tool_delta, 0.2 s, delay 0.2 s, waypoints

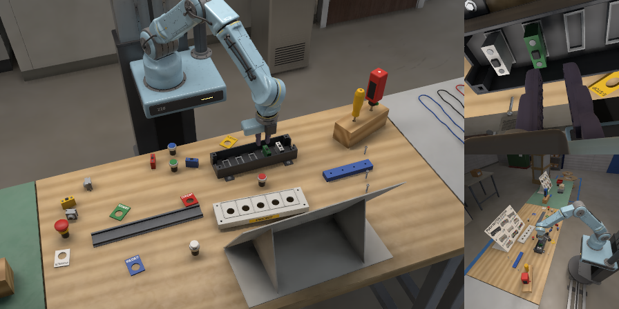R 88 1092 1165, -1 100 1, -95 -1 -31, 19. Base. Camera 1170, -1 70 71, 100 2 0

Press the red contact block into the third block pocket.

R475590486500501498509 B500500500
